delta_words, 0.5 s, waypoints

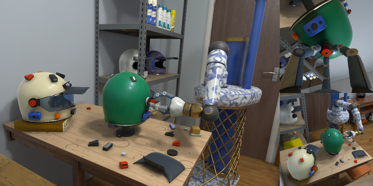R 79 235 890, -86 0 51, -27 -85 -45, 33, tips 0 -25 147, 21 12 147, -21 12 147. Base. Camera 429, 1 21 98, 100 -5 0

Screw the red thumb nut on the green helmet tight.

R right 0 tipaway 0 close 24t500509500i496497500m507496500 B500500500
